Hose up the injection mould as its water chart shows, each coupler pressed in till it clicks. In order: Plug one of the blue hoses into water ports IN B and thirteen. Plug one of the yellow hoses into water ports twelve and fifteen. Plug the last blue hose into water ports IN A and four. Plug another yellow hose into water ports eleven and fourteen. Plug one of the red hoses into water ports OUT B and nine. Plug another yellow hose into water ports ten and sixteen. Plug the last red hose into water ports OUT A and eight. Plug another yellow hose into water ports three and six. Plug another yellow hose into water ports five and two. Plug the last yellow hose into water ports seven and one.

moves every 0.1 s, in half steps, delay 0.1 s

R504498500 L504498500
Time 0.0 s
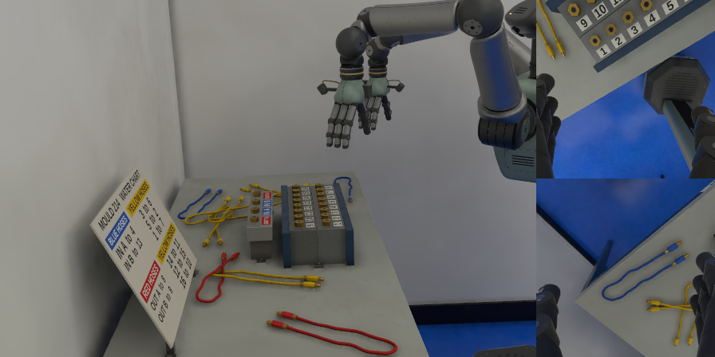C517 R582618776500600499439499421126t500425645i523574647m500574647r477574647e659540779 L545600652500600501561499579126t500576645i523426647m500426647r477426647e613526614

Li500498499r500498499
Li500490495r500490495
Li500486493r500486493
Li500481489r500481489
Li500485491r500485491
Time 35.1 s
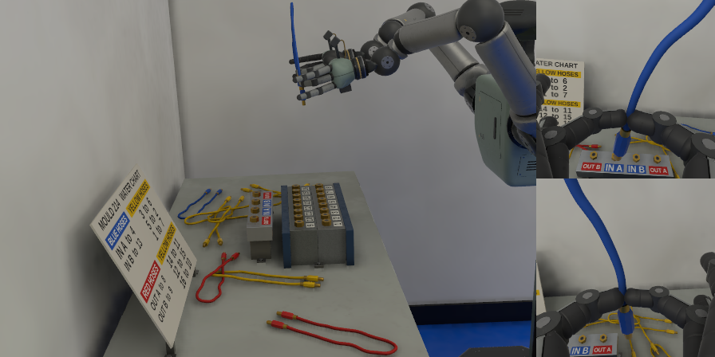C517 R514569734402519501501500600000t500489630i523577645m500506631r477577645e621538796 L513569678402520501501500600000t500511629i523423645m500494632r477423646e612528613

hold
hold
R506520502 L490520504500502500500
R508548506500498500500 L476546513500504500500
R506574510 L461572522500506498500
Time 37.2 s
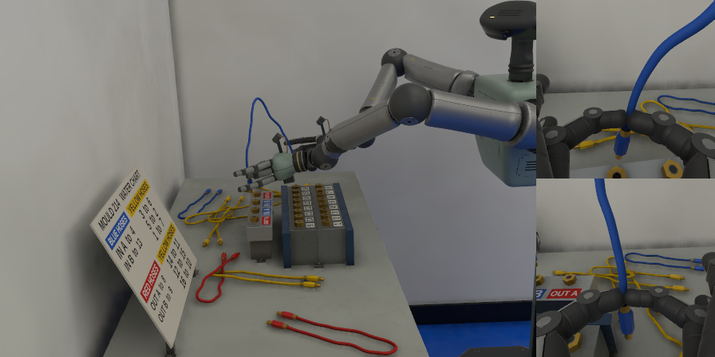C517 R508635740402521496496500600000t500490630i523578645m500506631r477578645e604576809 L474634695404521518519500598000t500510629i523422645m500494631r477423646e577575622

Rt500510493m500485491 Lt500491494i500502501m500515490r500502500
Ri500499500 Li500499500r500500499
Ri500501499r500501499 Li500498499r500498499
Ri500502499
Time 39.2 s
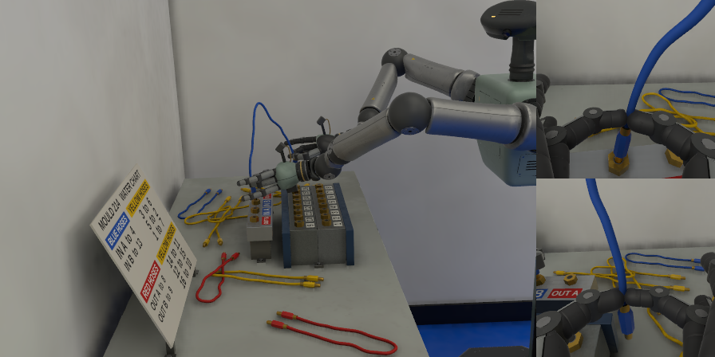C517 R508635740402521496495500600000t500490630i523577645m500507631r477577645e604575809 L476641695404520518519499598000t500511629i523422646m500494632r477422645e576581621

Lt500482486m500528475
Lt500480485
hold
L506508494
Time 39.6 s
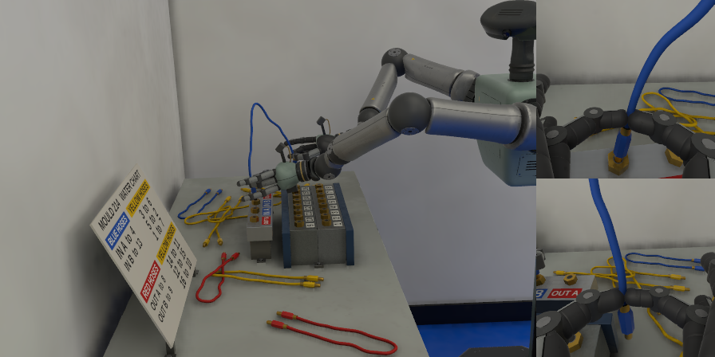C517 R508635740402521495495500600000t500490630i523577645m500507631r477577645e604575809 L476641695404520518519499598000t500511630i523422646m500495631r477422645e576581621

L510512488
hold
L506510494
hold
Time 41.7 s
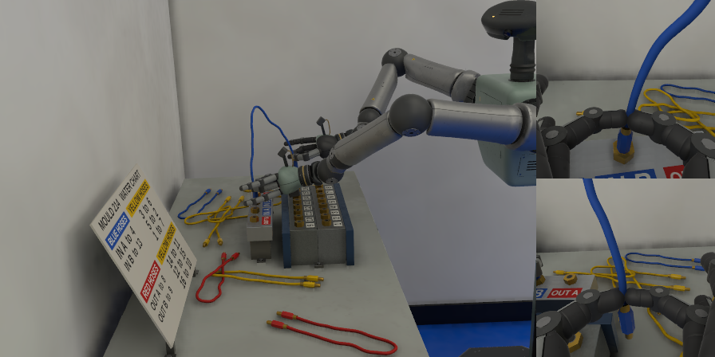C517 R508635740402521495495500600000t500490630i523577645m500507632r477577645e604576808 L477644693404520518519499598000t500511629i523419643m500494631r477419644e576582620

L524502493498502498500t500506500i500484489m500491500
L540500490498502496500t500501501i500490492m500496500r500489492
L542482488496506488500t500502500m500496500
L542470488493512480500t500503500m500496500
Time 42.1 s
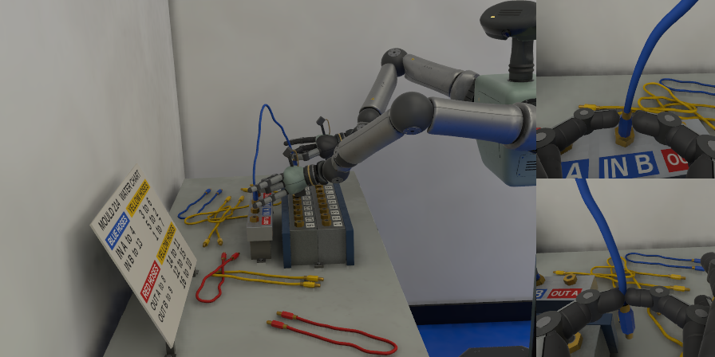C517 R508635740402521495495500600000t500490630i523577645m500507632r477577645e604576809 L482644692405523519520500598010t500515629i523399630m500487631r477398630e577580617

L543460484491518474500
R504498494 L543456482491520470500m500498500r500498498
R505492474500498500500 L541446466493514472500
R508484448500496500500 L538440448495508476500
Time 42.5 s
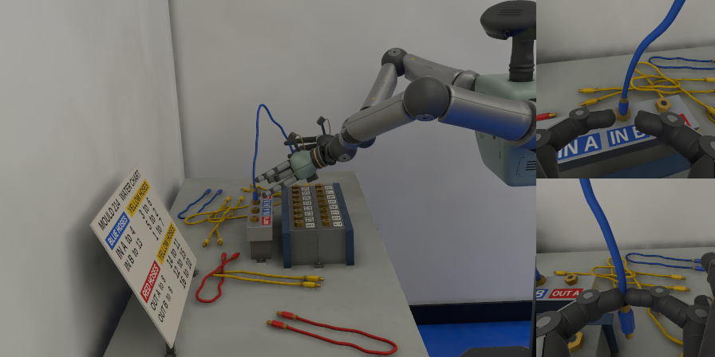C517 R508635739402521495495500600000t500490630i523577645m500507632r477577645e604575809 L491636689414542529532501595016t500517629i523398629m500484631r477399631e582570606

R511476422500496500500 L533430427495498482500
R512472405500494500500 L526424411498490488500
R514470395500494500500 L524420405500484490500
R514468391500494500500 L522420403498482492500
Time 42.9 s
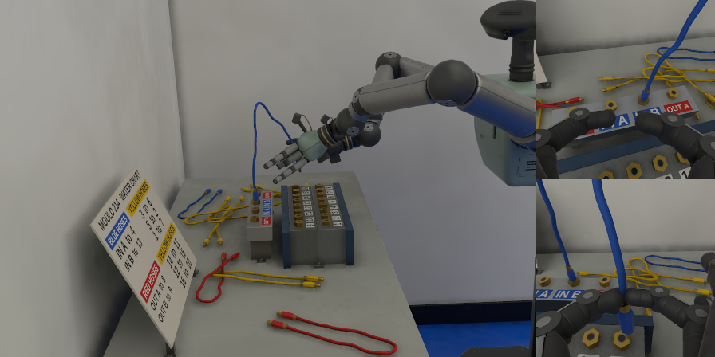C517 R510630722403521491491500600000t500490630i523577645m500507632r477577645e598578803 L498621673419553525529499596016t500518629i523398629m500484631r477399631e592559593

R514468391500492500500 L522422403498482496500
R510472394500492500500 L522422403498482496500e554468458
R502486406500494502500 L522422403498482496500
R489504422500496502500 L522422405498480496500
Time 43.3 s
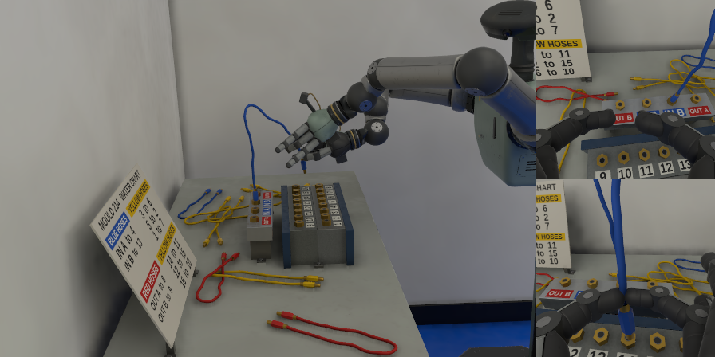C517 R512624699403521486486500599000t500490630i523577645m500507632r477577645e586589790 L503604652418556514517499599016t500518629i523398629m500484631r477399631e605552582

R474526447 L520428411500482498500
R465542475m500483489 L517436423500484498500
R466542493t500512491i500501500m500481486 L514450441498488498500
R474534499t500514490m500478484 L510462462498492500500
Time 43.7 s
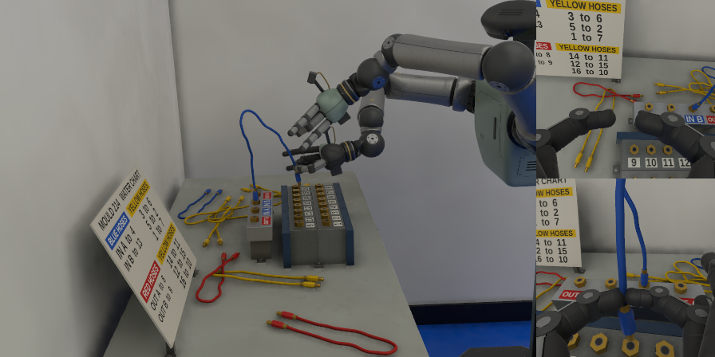C517 R506631689403521485485499599000t500490630i523577645m500507632r477577645e581588777 L507590633418557504505499600016t500518629i523398629m500484631r477399631e615549575

R488518502t500516488m500476481 L507480482498494500500
R498504502t500515489i500499500m500477482 L504492494
Rt500512492i500497501m500482487r500497501
Rt500510493m500485490r500498501
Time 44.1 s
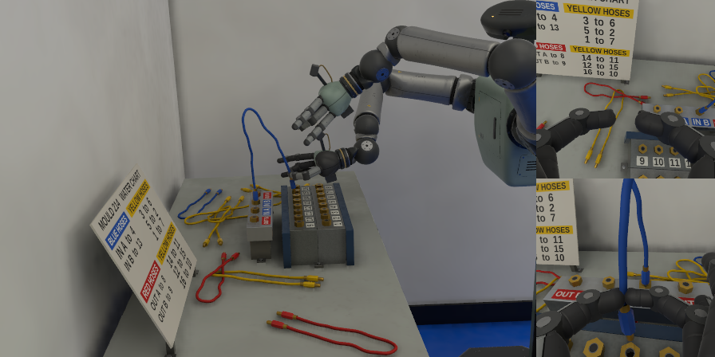C517 R503635688403521485485500599000t500490630i523577645m500507631r477577645e580585774 L508587629418557501501500600016t500518629i523398629m500484631r477399631e618548573

R502498502i500499500r500499500
Rt500510494i500501500r500501500
L504498506
hold
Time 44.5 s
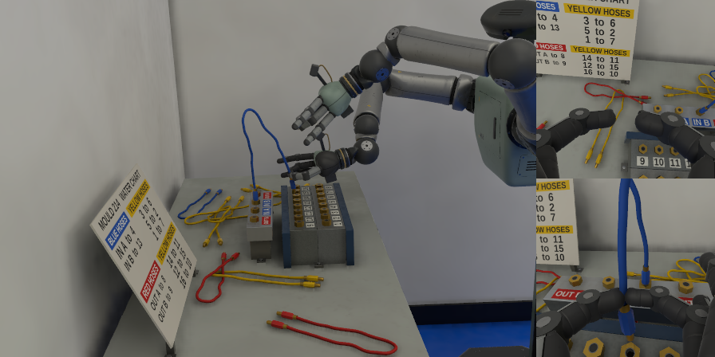C517 R503635688403521485484500599000t500490630i523577646m500507631r477576646e580585774 L508587629418557501501500600016t500518629i523398629m500484631r477399631e618548573

Rr500501500
L502498504
Le500496504
L502498502
hold
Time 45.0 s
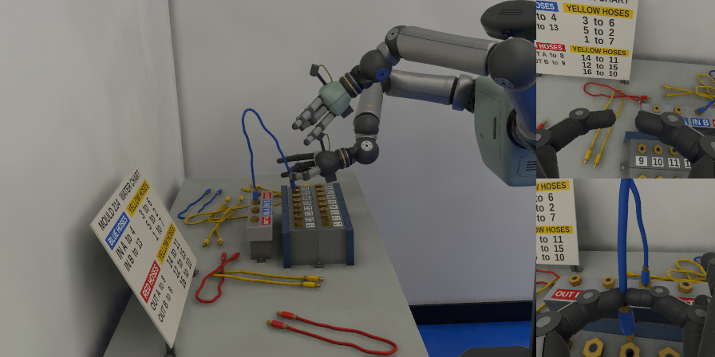C517 R503635689403521485485500599000t500490630i523577646m500507632r477578645e580585774 L508587629418557501501500600016t500518629i523398629m500484631r477399631e618547574

hold
hold
R512508502
R518516503
R516516501
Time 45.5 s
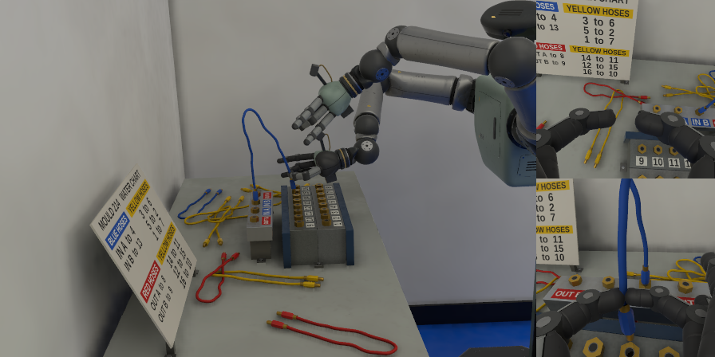C517 R504635689403521485485500599000t500490630i523577646m500507632r477578645e580585774 L508587629418557501501500600016t500518629i523398629m500484631r477399631e618547574

R508512500
R500512500
R496510500
R496510500
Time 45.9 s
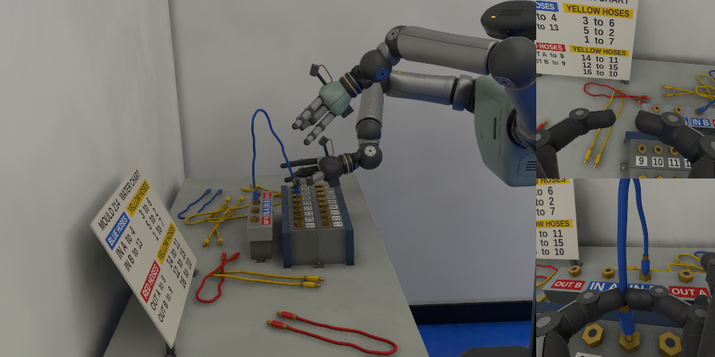C517 R505639689403521485485500599000t500490630i523577646m500507632r477578645e580585773 L508587629418557501501500600016t500518629i523398629m500484631r477399631e618547574

R498510500
R498508500
R498510502
Rt500512492i500501499m500482487
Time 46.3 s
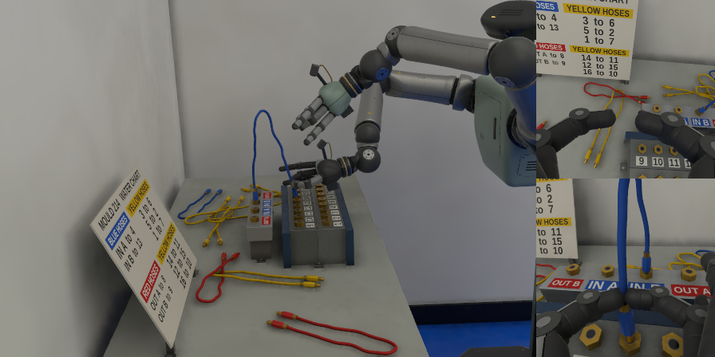C517 R504641688403520485485500599000t500490630i523577646m500507632r477578645e579585771 L508587629418557501501500600016t500518629i523398629m500484631r477399631e618547574

Rt500513491m500480485
Rt500515489m500477482
Rt500516488m500475480
Rt500519485m500472476
R508510504
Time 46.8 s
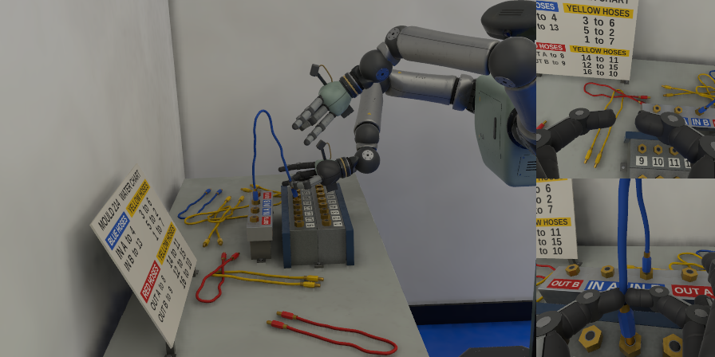C517 R504641688403520485485500599000t500490630i523578645m500506631r477578645e579584771 L508587629418557501501500600016t500518629i523398629m500484631r477399631e618547574

R514512505
R518514507
R518514507
R512514506
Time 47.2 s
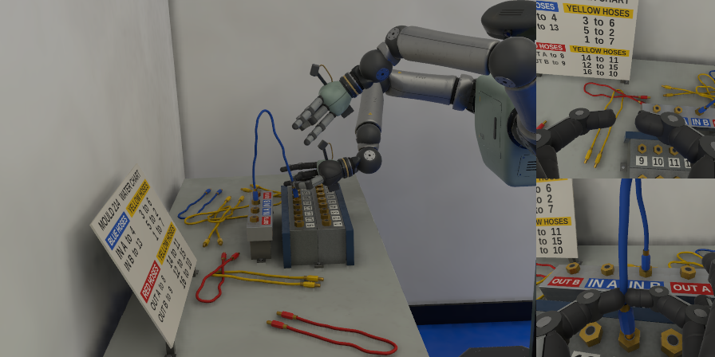C517 R505642689403520485485500599000t500490630i523578645m500506631r477578645e579584771 L508587629418557501501500600016t500518629i523398629m500484631r477399631e618547574

hold
hold
R504508502
R504510502
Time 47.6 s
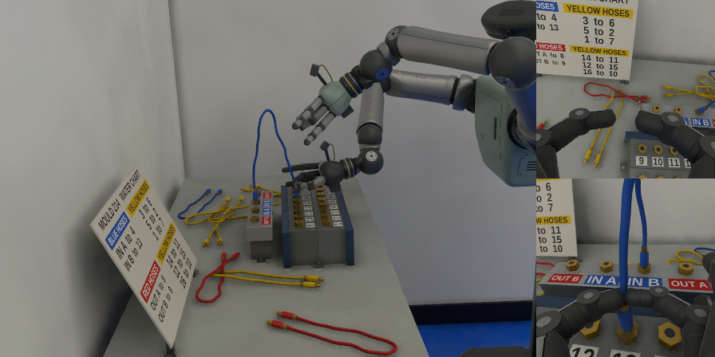C517 R506642689403520485485500599000t500490629i523578645m500506631r477578645e580584772 L508587629418557501501500600016t500518629i523398629m500484631r477399631e618547574

R506516502
R508524504
R506532504
R506536504502498498500
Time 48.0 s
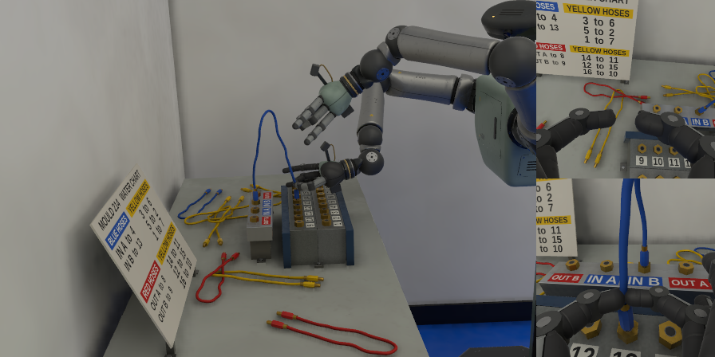C517 R507643689403519485485500599000t500490629i523578645m500506631r477578645e579584771 L509587629418557501501500600016t500518629i523398629m500484631r477399631e618547574

R504530504
Rt500518486
hold
hold
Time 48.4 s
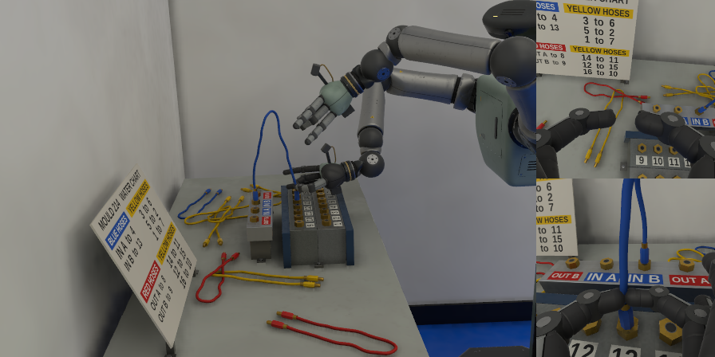C517 R507644689403519485485501599000t500490629i523578645m500506631r477578645e579583770 L509587629418557501501500600016t500518629i523398629m500484631r477399631e618547574

R504514502t500516488i500502499m500475480r500502499
R504500502t500508494i500511495m500487490r500512493
R504498502t500497499i500516491m500502498r500516491
R506500502t500494500i500517489m500508500r500520487 L504494498
